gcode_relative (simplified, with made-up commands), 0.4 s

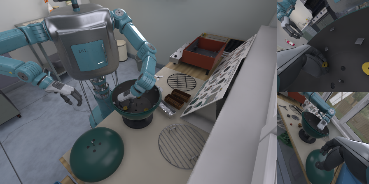R 480 -139 1002, 6 8 -100, 54 84 10, 33, tips 15 23 124, 23 71 125, 7 71 125. L 525 98 902, 0 -6 -100, 33 94 -6, 18, tips 16 -31 123, 24 -64 125, 6 -65 125. Base. Camera 1033 8 1492, -69 23 -68, 37 93 -5

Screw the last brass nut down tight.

T1 G91 G1 X0.0 Y0.0 Z0.0 A0.0 B0.0 C0.0 S32.8
T2 G91 G1 X0.2 Y2.1 Z2.6 A0.0 B0.9 C15.1 S24.1
T2 M100 (thumb) 0.0 7.3 0.6
T2 M100 (index) 0.5 -5.9 0.6
T2 M100 (middle) 0.1 -5.8 0.7
